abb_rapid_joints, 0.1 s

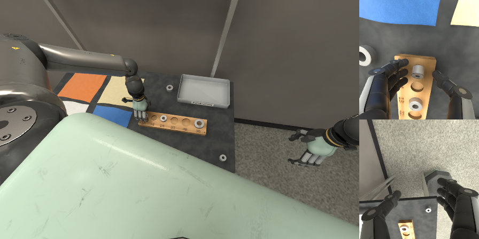R joints 115 67 -129 121 -72 0 -53, 416 -361 193, -1 0 -100, -97 -24 1, 77, tips 0 -48 145, 23 46 147, 0 47 147, -23 46 147. L joints 75 66 -108 108 -65 -11 -36, 378 363 44, -11 -2 -99, 97 23 -11, 51, tips 0 38 145, 23 -31 147, 0 -31 147, -23 -32 147. Torso joints 879. Base. Camera 112 24 735, 41 17 -90, 39 -92 0
T_ROB_R: MoveAbsJ [114.8,67.3,-128.7,120.9,-71.9,0.5,-53.4], vmax, fine, tool0;
T_ROB_R: g_MoveTo 76.8;
T_ROB_R: Set_thumb [0.0,-47.9,144.7];
T_ROB_R: Set_index [23.0,46.4,146.8];
T_ROB_R: Set_middle [0.0,46.6,146.5];
T_ROB_R: Set_ring [-23.0,45.9,146.6];
T_ROB_L: MoveAbsJ [75.1,65.8,-108.3,108.3,-65.1,-10.8,-36.0], vmax, fine, tool0;
T_ROB_L: g_MoveTo 50.9;
T_ROB_L: Set_thumb [0.0,37.5,145.0];
T_ROB_L: Set_index [23.0,-30.5,146.7];
T_ROB_L: Set_middle [0.0,-31.1,146.9];
T_ROB_L: Set_ring [-23.0,-31.6,146.8];
Set_torso [879.4];
Set_base [0.0,0.0,0.0];

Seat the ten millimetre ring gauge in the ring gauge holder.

T_ROB_R: MoveAbsJ [114.8,67.3,-128.7,120.8,-71.9,0.5,-53.5], vmax, fine, tool0;
T_ROB_R: g_MoveTo 76.7;
T_ROB_R: Set_thumb [0.0,-47.5,144.8];
T_ROB_R: Set_index [23.0,46.9,146.9];
T_ROB_R: Set_middle [0.0,46.2,146.5];
T_ROB_R: Set_ring [-23.0,46.3,146.6];
T_ROB_L: MoveAbsJ [76.1,64.6,-108.2,109.1,-68.1,-11.9,-33.4], vmax, fine, tool0;
T_ROB_L: g_MoveTo 48.6;
T_ROB_L: Set_thumb [0.0,35.5,145.0];
T_ROB_L: Set_index [23.0,-30.9,146.8];
T_ROB_L: Set_middle [0.0,-30.7,146.8];
T_ROB_L: Set_ring [-23.0,-32.0,146.9];
